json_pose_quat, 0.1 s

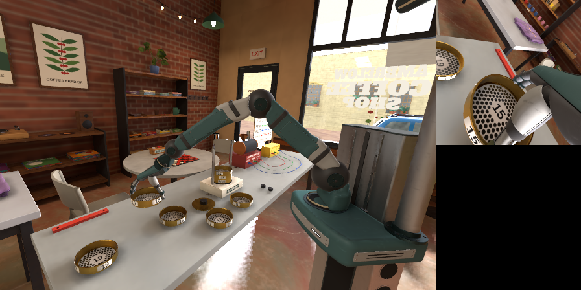R 713 -180 156, 1 1 -100, 95 -30 1, 96, tips 16 -24 117, 22 112 120, 4 110 124. Base. Camera 527 577 550, -12 -97 -22, -99 12 4
{"arm": {"position": [0.713, -0.180, 0.156], "rotation": [0.001, 0.806, 0.592, 0.007], "gripper": 0.096, "thumb": [0.016, -0.024, 0.117], "index": [0.022, 0.112, 0.120], "middle": [0.004, 0.110, 0.124]}, "base": [0.000, 0.000, 0.000]}

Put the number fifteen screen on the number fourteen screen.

{"arm": {"position": [0.660, -0.205, 0.159], "rotation": [0.000, 0.824, 0.567, 0.003], "thumb": [0.014, -0.011, 0.121], "index": [0.020, 0.089, 0.126], "middle": [0.005, 0.089, 0.126]}}
